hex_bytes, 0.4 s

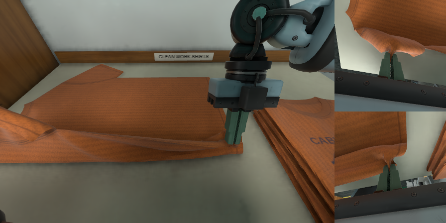R 139 240 158, 1 90 -43, 100 0 1, 3. L -322 141 139, 0 100 0, 100 0 0, 4. Base. Head 9 46. Camera 1144, 0 72 70, 100 0 0

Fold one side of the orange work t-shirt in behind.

7F57F8809800800800FFF7F27FA7FB800800800FD98168057FF800800
